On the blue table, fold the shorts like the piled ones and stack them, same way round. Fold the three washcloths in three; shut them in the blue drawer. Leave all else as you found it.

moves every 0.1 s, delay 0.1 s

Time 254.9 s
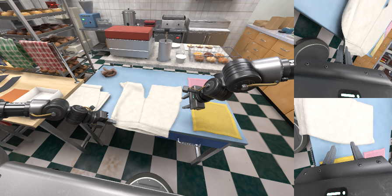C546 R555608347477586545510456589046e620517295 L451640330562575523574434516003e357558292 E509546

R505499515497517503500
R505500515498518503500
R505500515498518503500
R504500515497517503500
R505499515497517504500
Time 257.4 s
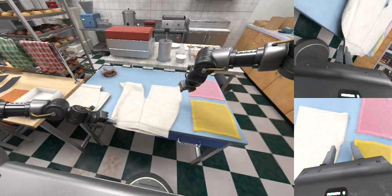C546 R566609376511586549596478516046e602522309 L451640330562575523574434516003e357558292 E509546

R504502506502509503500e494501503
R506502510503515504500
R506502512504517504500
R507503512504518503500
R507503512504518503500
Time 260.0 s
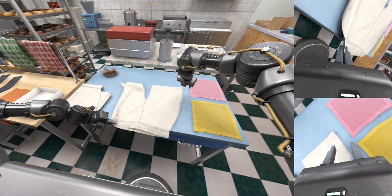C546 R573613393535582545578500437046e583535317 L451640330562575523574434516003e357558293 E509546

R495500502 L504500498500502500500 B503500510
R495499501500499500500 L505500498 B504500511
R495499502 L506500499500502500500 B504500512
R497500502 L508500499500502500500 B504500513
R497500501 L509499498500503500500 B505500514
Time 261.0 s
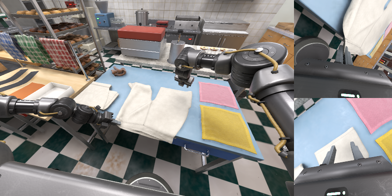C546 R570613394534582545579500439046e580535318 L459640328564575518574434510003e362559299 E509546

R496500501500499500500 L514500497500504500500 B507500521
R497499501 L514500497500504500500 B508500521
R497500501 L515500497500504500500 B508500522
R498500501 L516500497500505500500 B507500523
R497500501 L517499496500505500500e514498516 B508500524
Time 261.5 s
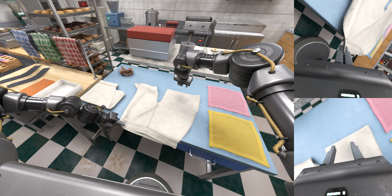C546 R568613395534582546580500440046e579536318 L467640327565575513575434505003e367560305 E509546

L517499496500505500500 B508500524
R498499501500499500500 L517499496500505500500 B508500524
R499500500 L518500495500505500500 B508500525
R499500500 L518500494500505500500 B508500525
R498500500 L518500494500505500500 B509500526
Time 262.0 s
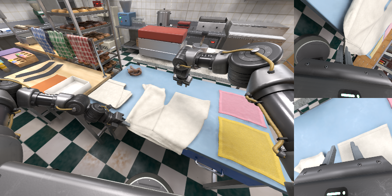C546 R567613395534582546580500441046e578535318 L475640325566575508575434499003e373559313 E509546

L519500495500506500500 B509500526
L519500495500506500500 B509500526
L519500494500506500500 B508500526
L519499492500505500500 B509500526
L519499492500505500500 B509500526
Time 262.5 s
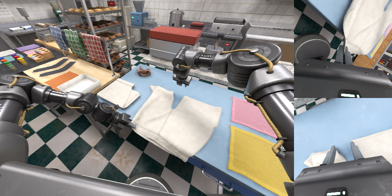C546 R567613395534582546580500441046e578535318 L484640322566575501575434492003e382560320 E509546

L519499493500505500500e520497514 B509500525
L519500493500506500500e521497514 B508500525
L518500493501506500500e521500512 B508500525
L517500492501506500500 B508500525
L517499492500505500500 B508500524
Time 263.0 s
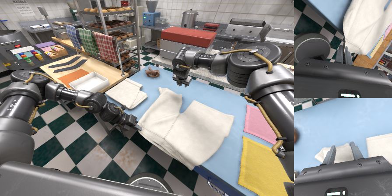C546 R567613395534582546580500441046e578536318 L493640319566575496574434484003e391561326 E509546

R501500500 L517500492500505500500 B508500523
R502500499 L517500491500505500500 B508500523
R503500499 L516500491500505500500 B508500523
R502499499 L516499491500505500500 B507500522
R502499499500501500500 L515499492500505500500 B507500520
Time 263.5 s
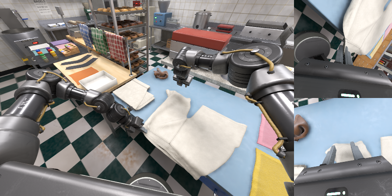C546 R567613395534582546580500441046e578535318 L502640315566575490572434479003e399562330 E509546

R503499498 L515500492500505500500 B506500519
R504500498 L515500492500505500500 B506500519
L514500492500504500500 B506500518
R503500499 L512499493500504500500 B506500516
R503500498500501500500 L511500493500504500500e516498505 B505500515
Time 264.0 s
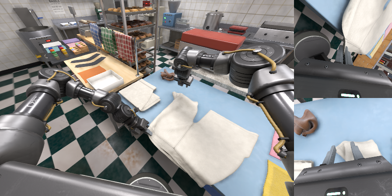C546 R569613394534582546580500440046e580535318 L508640311565575485570434473003e407562333 E509546

R504500498 L511500493500504500500 B505500514
R503499498 L510500493500503500500 B504500513
R504500498 L509499494500503500500 B504500512
R504500498500501500500 L508499495500503500500 B503500510
R504499498 L508499496501503500500 B503500508
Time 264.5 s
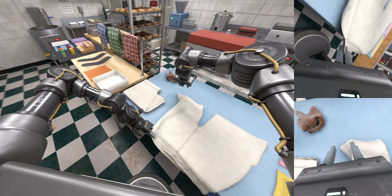C546 R571613393535582545579500439046e581535317 L513640308564575481569434469003e413562335 E509546

R505499498 L507500496 B503500507
R505499498 L506500496500502500500 B502500506
R504500498500501500500 L505500497 B502500505
R503500498 L504500498500502500500 B501500503
R504500498 L503500498 B501500502
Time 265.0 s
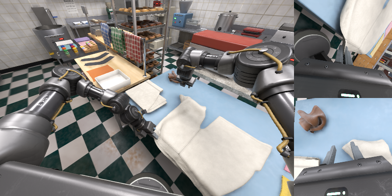C546 R573613393535582545578500438046e583535317 L516640307563575480568434467003e417562336 E509546

R505500498 L503500499
R505500498500501500500 L503500499500501500500
R504500498 L503500500
hold
hold
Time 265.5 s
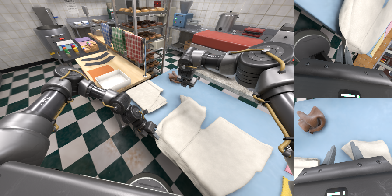C546 R574613392536582544578500437046e584535317 L517640307563575479567434466003e418563336 E509546

hold
E494501
E474506
E445514
E421520
E416521
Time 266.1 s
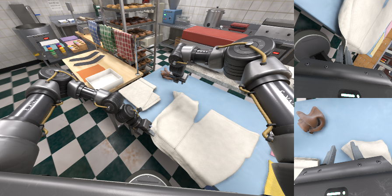C548 R546612402528582550587500451046e568534330 L504639309566575490572434478003e401562321 E499548

E434517
hold
hold
hold
hold
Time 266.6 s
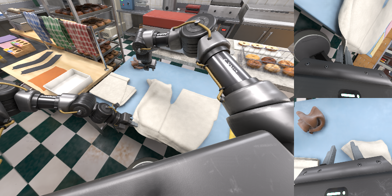C552 R506611409516582555596500472046e544533343 L486638308566575505575434495003e383561296 E486552

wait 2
R500501500
R499508501500501499500
R497515502499502498500
R496520503499503498500
R496521503499503498500
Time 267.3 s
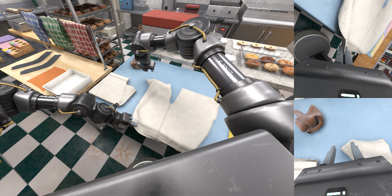C552 R504616409518582554595498470046e540537343 L486638308566575505575434495003e383561296 E486552

R497521503500503497500
R497521502499503497497
R497520502499503497500
R498520501499503498500
R499519501
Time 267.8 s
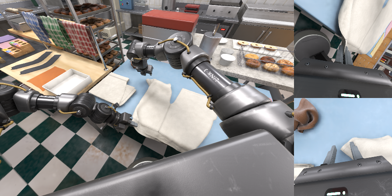C552 R503626411525582551594493465043e530546341 L486638308566575505575434495003e383561296 E486552

R500520501
R501519501
R501519500
R500519500
R500518500
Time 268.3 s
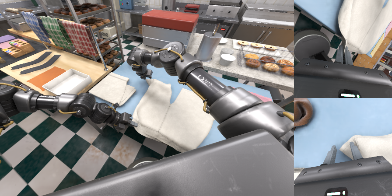C552 R503636411525582551593493465043e528554340 L486638308566575505575434495003e383561296 E486552

R500512500
hold
hold
hold
hold
hold
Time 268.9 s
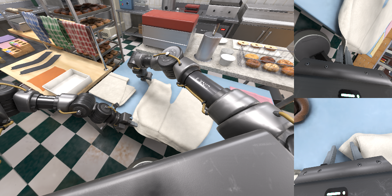C552 R503639411525582551593493465043e528556340 L486638308566575505575434495003e383561296 E486552

R499499500
hold
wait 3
R500502500
R500504500
R500506500
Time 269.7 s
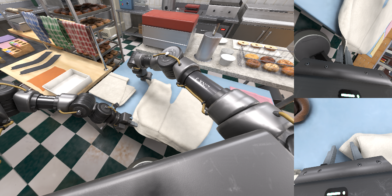C552 R503639411525582551593493465043e527557340 L486638308566575505575434495003e383561296 E486552

R500505500
R500506499
R501505499
R501505500
hold
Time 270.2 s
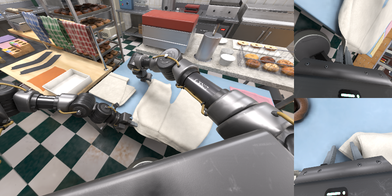C551 R503641411525582552593494465043e527558340 L486638308566575505575434495003e383561297 E486552

hold
R501504500
hold
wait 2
R501504499499500499497
R502503499499500498500
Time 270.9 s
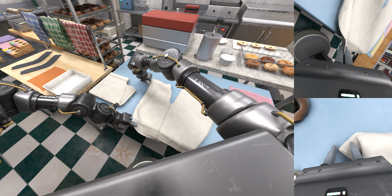C552 R503641411525582552593494465043e527558340 L486638308566575505575434495003e383561297 E486552

R503504499499500498493
R505504498498501498500
R506503498498501498495
R506504498498500497500
R506504498499500497495
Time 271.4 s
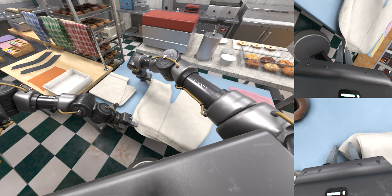C552 R503640411526582551593492465033e526558339 L486638308566575505575434495003e383561297 E486552

R507504498498500497500
R507503498498500497496
R508503498498500497500
R508503498498501497495
R508504498498501497500
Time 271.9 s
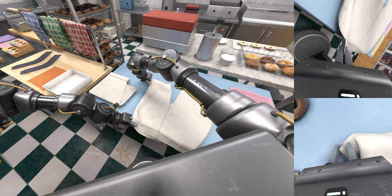C552 R504640410528582550593489465022e525558339 L486638308566575505575434495003e383561297 E486552

R506503499498501497495
R507503499498500496500
R507503499499500497496
R507504499499501497500
R507504499499501497495
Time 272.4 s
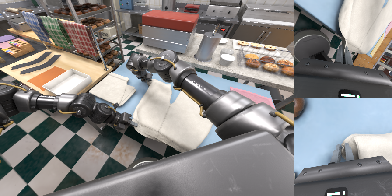C552 R505641410531582549593486465010e524559338 L486638308566575505575434495003e383561297 E486552

R507503499498501497500
R507503499498500497497
R507503499
R505503499499500498497
hold
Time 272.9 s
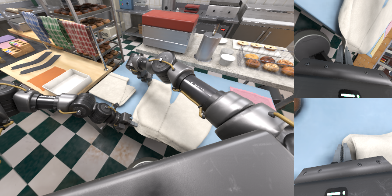C552 R507641410534581547592482465003e522560337 L486638308566575505575434495003e383561297 E486552

R502504499
R501504499499500499500
hold
hold
hold
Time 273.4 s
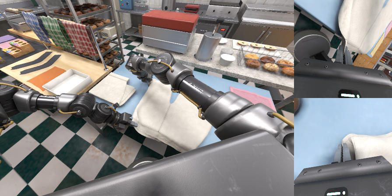C552 R507641410535581547592481465003e521561337 L486638308566575505575434495003e383561297 E486552

hold
hold
R501503499
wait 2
R502493500500500501500 L501495500500502503500
R503482501501500503500 L502490500501505505500
R505473503502500504500 L504487500501506507500
R505471503502500504500 L504487499501506508500
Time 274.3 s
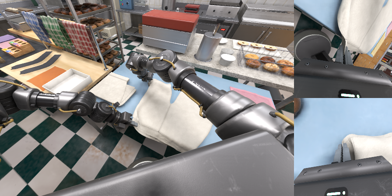C552 R508636410533581548592483465003e527554339 L486636308563577503577437492003e387555299 E486552

R503471502502500503500 L503487499501506508500
R501470502502500503500 L501486499501506507500
R502471502502500503500 L501487499501506507500
R503472502502501503500 L502487499501506507500
R504473502502500503500 L504488499501506508500
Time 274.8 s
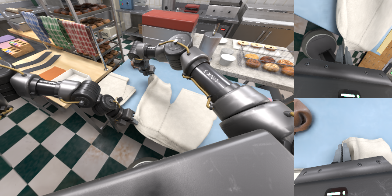C552 R509622411529581551593489465003e535543342 L487630307553585499583447483003e395544304 E486552

R505474502502500503500 L504488499501506507500
R506475501502500503500 L504488498500505506500
R507475500502501503500 L503489497498504505500
R508475498502501504500 L504489497497504504500
R511474498503501504500e521475500 L505489497497504504500
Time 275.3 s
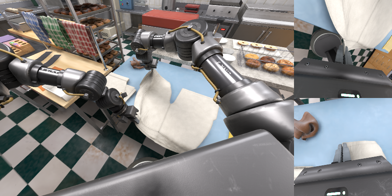C552 R512610411525581553593495464003e543534344 L489624307544590494587456476003e403534306 E486552

R514474497503501504500e522471498 L507489497497504504500
R515474495503501504500e524472497 L507488496498504504500
R518475494502501504500 L507488496498504504500
R519476494502501503500e528476495 L508489496498504504500
R520477493502501503500e526476494 L508490497497504504500
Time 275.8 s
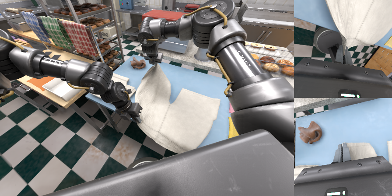C552 R519598409520580556593503462003e556522342 L492618305538592488587460472003e410528307 E486552

R520477492503501504500e528477493 L509490496497504504500
R520479492503501504500e531483494 L508490496497504504500
R521481492503501504500e531486494 L509491495497504504500
R521483492503501504500 L509492495497504504500
R521485491502501504500 L509492496498504504500
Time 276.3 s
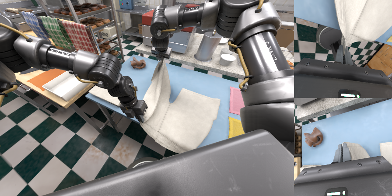C552 R529588406516578560592511461003e570513339 L496614304531593481588464469003e419523308 E486552

R521486491502501503500 L508493495497504504500
R521488491502501503500 L508493496497503504500
R522489491502501503500 L509494495496503504500
R523491490502501503500e527489488 L509494495497503505500
R525491489502501503500e526486486 L510494495497504505500
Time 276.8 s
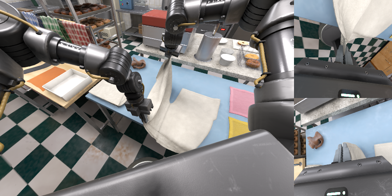C552 R539582401512577562590517461003e584509335 L501611302523594474588468465003e428519309 E486552

R525492488502501503500e527488485 L510494495497504505500
R526492487502502503500 L509495495496504505500
R526493487502502503500 L510496495496503505500
R527492488502501503500 L510495495496503505500
R527493488502501503500 L510495495497503505500
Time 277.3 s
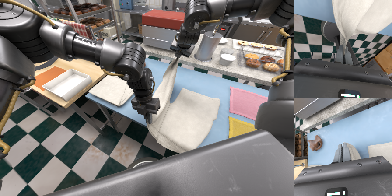C552 R553577395510575565588524459003e599506328 L506608299513594467589474462003e439517308 E486552

R527493487502501503500 L510495495497504505500
R526493487502502503500 L510495494497504505500
R526492488502502503500 L510495494496504505500
R524493489502501503500 L509496495496503504500
R516495492 L506497497
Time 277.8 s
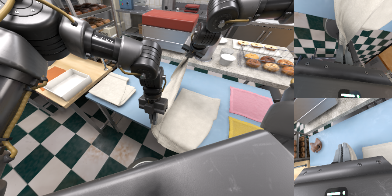C552 R564574390507574567586529458003e614508321 L510606297504592462588478458003e451515307 E486552

L502499499499501501500
hold
hold
hold
hold
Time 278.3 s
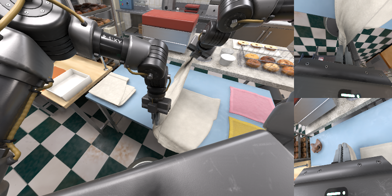C552 R567574388507574567586530458003e617509319 L512605297503592460588479457003e452515306 E486552

hold
R501499500
R501499500 L500500500
hold
hold
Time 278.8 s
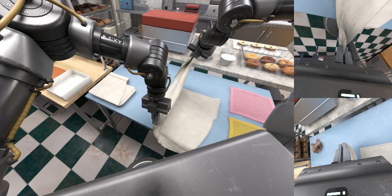C552 R568574388506574567586531458003e617509319 L512605297503592460588479457003e452515306 E486552

hold
hold
hold
hold
hold
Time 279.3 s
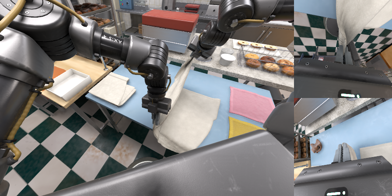C552 R568574388506574567586531458003e617509319 L512605297503592460588479457003e452515306 E486552

hold
hold
hold
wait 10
R499500500
R498500501 L499500499 B500500499
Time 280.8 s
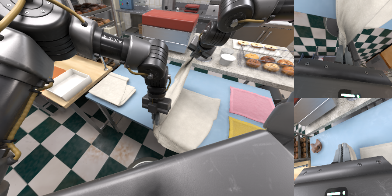C552 R568574388506574567586531458003e617509319 L512605297503592460588479457003e452515306 E486552

R497499501 L498500499 B500500498
B500500496
R498499500 L498499500500499500500 B500500495
R497500501 B500500493
R495500502501499500500e496496501 L498500500e499496499 B500500492
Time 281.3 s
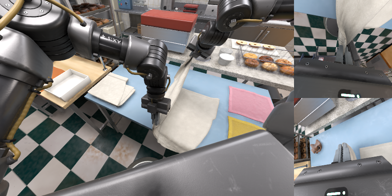C552 R566574389506574567586531458003e616508320 L511605297503592461588479458003e451515306 E486552

R493500502 L497500500500499501500 B500500491
R491499503500498500500 L495500500 B500500490
R489499503500498500500 L495499500500498500500 B500500489
R488499504500498500500 L494500500500498500500 B500500487
R486500504500498500500 L494500500500498500500 B500500486
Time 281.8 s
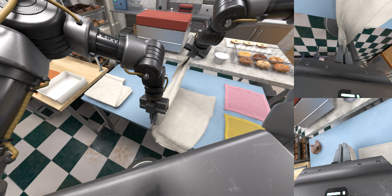C552 R561574390505573568587531461003e612507322 L509605297504592461589479460003e449514306 E486552

R485500505500498500500 L493500500500498500500 B500500485
R484500505500497500500 L492499500500497500500 B500500485
R482499505501497500500 L491499500500497500500 B500500484
R480499506501497500500 L491500499500497500500 B500500482
R479499506500497500500 L491500499500497500500 B500500481
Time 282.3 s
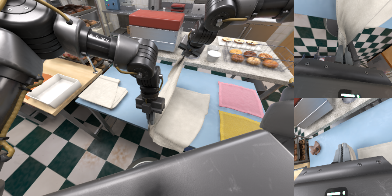C552 R554574393502573568589531465003e607506325 L505605297506592461591479464003e444514307 E486552

R479500505500496500500 L491500500500497500500 B500500481
R477499505500496501500 L490500500500496500500 B500500480
R476499506501496501500 L488500499500496501500 B500500479
R475499506500496500500 L488500499500496501500 B500500478
R474500506500496500500e481496507 L488500499500496500500 B500500478
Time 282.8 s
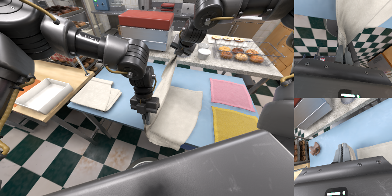C552 R543574396497573568591531471003e599506328 L500605297508592462593480470003e437515307 E486552

R472499505500495500500 L488500499500496500500 B500500477
R471500505501495500500 L487499498500496500500 B500500476
R470499504501495500500 L487499498500495500500 B500500475
R470500504500495500500 L487500498500495500500 B500500475
R469499504500495500500 L487500498499495500500 B500500475
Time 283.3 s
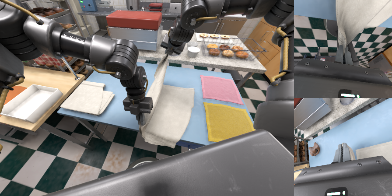C552 R529574398492573567593530478003e589506332 L494606296511592463595479478003e429516307 E486552

R468500504500495500500 L486500497499495500500 B500500475
R467499503501495501500 L486499497500495500500 B500500475
R466499502500495500500e476498504 L485500497500495500500 B500500474
R467499502500495500500e476498503 L486500497500495501500 B500500474
R467500501500495500500e476499503 L486500496500495501500 B500500474
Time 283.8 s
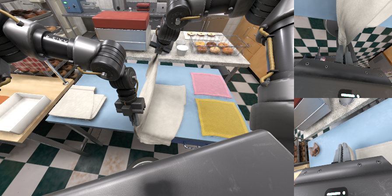C552 R513574399486574566594530486003e578505335 L488605295515592463597479486003e420516306 E486552

R466500501501494500500 L486499496500495500500 B500500474
R466499500501494501500 L486499496500495500500 B500500474
R465499499500494501500 L485500495500495500500 B500500474
R466499498500495500500 L485500495500495500500 B500500474
R467500498500495500500 L486500495500495500500 B500500475
